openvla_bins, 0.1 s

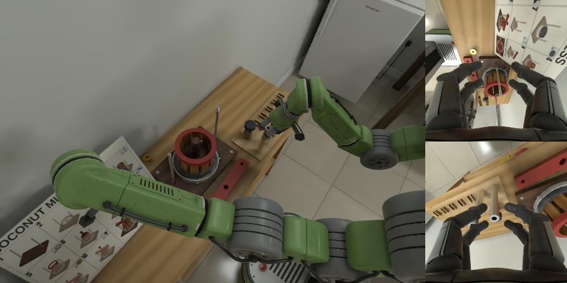R 204 -41 911, -18 33 93, -87 38 -31, 29, tips 18 -23 147, 18 23 146, -18 23 147, -18 -23 146. L -200 132 656, 3 29 96, -79 -58 20, 50, tips 19 33 147, 18 -33 146, -18 -32 147, -18 33 146. Base. Camera 928, 5 -54 -84

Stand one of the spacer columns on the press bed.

128 132 134 129 127 128 59 128 128 128 128 128 128 128 128 128 128 128 128 128 128 128 128 128 128 101 128 128 128 128 128 128 128 128 128 128 128 128 128 128 128
